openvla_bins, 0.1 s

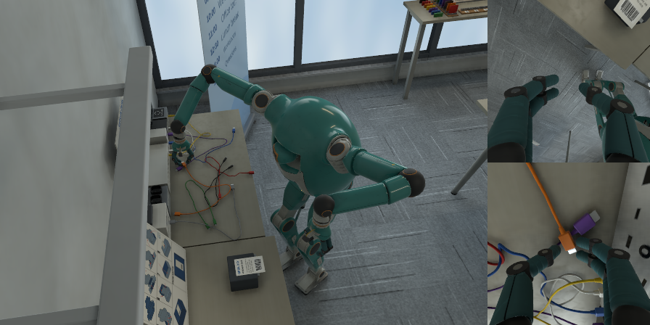R -313 -5 2272, 2 71 70, -99 10 -8, 23, tips 0 -21 145, 12 19 147, -12 19 147. L 264 305 1590, 1 70 71, -62 -55 56, 30, tips 0 24 145, 12 -23 146, -12 -23 146. Base. Camera 2312, -5 -73 -69

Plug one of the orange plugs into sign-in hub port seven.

128 128 128 128 128 128 27 128 128 128 128 128 128 128 128 128 128 128 128 128 128 128 61 128 128 128 128 128 128 128 128 128 128 128 128
